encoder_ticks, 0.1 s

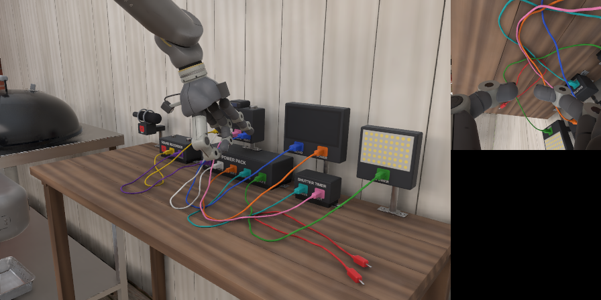R joints 82 26 75 118 -66 59 -16, 533 -208 168, 21 -25 -95, 93 36 11, 21, tips 0 -23 158, 30 125 157, 0 21 160, -30 124 158. Torso joints 722. Base. Camera -51 -783 392, 70 67 -25, 69 -72 0
2982,2339,2906,3387,1300,2722,1861,21,0,-23,158,30,125,157,0,21,160,-30,124,158,722,0,0,2048

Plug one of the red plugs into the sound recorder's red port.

2943,2362,2809,3332,1255,2759,1933,21,0,-23,158,30,125,156,0,21,160,-30,126,156,722,0,0,2048
